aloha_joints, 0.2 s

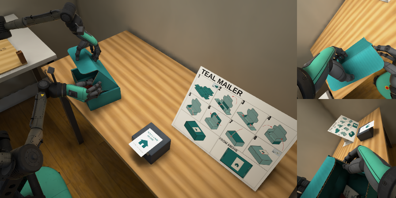R joints 33 5 -63 85 -50 -89 171, 561 5 148, 96 21 -20, 20 -98 -8, 0, tips 15 40 124, 21 53 125, 4 54 125, -13 55 121, -28 50 109. L joints 76 26 -61 75 59 -93 35, 575 120 213, -37 4 -93, -93 8 37, 69, tips 15 -5 124, 21 -88 126, 4 -89 125, -13 -89 122, -27 -90 109. Torso joints 306. Base. Camera 303 -741 848, 40 56 -73, 81 -58 0
[1.330, 0.460, -1.069, 1.305, 1.038, -1.617, 0.614, 0.72, 0.015, -0.005, 0.124, 0.021, -0.088, 0.126, 0.004, -0.089, 0.125, -0.013, -0.089, 0.122, -0.027, -0.090, 0.109, 0.581, 0.079, -1.105, 1.488, -0.864, -1.547, 2.991, 0.00, 0.015, 0.040, 0.124, 0.021, 0.053, 0.125, 0.004, 0.054, 0.125, -0.013, 0.055, 0.121, -0.028, 0.050, 0.109, 0.306, 0.000, 0.000, 0.000]

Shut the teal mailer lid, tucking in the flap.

[1.329, 0.461, -1.069, 1.304, 1.038, -1.616, 0.613, 0.72, 0.015, -0.005, 0.124, 0.021, -0.088, 0.126, 0.004, -0.089, 0.125, -0.012, -0.090, 0.121, -0.027, -0.091, 0.109, 0.580, 0.072, -1.108, 1.484, -0.863, -1.546, 2.989, 0.00, 0.015, 0.039, 0.124, 0.021, 0.054, 0.125, 0.004, 0.055, 0.125, -0.013, 0.056, 0.121, -0.028, 0.050, 0.109, 0.305, 0.000, 0.000, 0.000]
